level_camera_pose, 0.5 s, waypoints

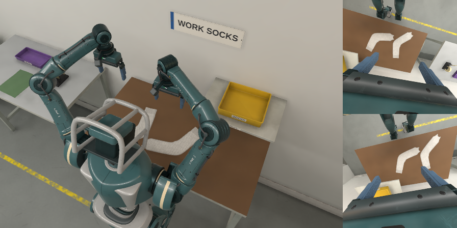R -24 860 721, 0 100 0, -90 0 43, 110. L -279 816 851, 0 100 0, -91 0 42, 110. Base. Camera 2221, -1 80 60, 100 2 0
R494715430500600500410500543110 L430704463500600500409500542110 B500500500

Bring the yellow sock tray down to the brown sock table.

B521562493
